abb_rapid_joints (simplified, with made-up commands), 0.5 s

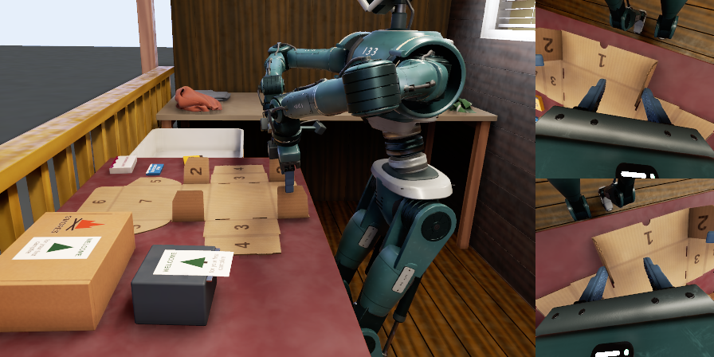R joints 90 50 -105 129 88 -60 82, 323 -98 102, -5 34 -94, 9 94 33, 64. L joints 95 51 -110 126 95 -58 69, 332 114 101, -9 -34 -94, 0 94 -34, 64. Torso joints 445. Base. Camera 523 1174 476, -12 -94 -33, -99 13 1
T_ROB_R: MoveAbsJ [90.2,50.0,-104.8,129.3,88.0,-59.8,82.1], v10, fine, tool0;
T_ROB_R: g_MoveTo 63.8;
T_ROB_L: MoveAbsJ [94.9,51.4,-110.0,126.2,94.9,-57.6,69.2], v10, fine, tool0;
T_ROB_L: g_MoveTo 64.0;
Set_torso [445.2];
Set_base [0.0,0.0,0.0];

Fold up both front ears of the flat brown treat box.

T_ROB_R: MoveAbsJ [79.9,50.8,-107.0,128.8,73.0,-45.6,83.1], v100, fine, tool0;
T_ROB_R: g_MoveTo 59.8;
T_ROB_L: MoveAbsJ [85.5,52.4,-111.9,125.4,85.0,-43.1,67.1], v100, fine, tool0;
T_ROB_L: g_MoveTo 60.0;
Set_torso [450.3];
Set_base [0.1,0.0,0.0];
